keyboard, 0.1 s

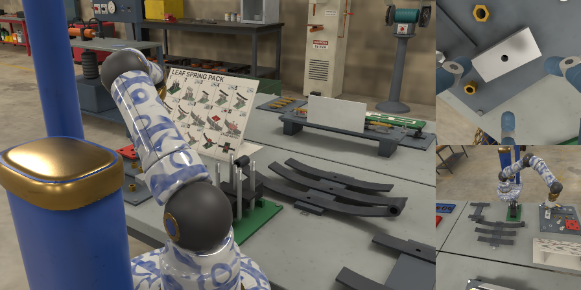R -204 491 1126, -7 100 2, 95 7 -30, 86, tips 0 -51 146, 44 26 147, -44 25 147. Base. Camera 1441, -1 38 93, 100 2 0

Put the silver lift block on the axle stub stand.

> f1 s1 e4
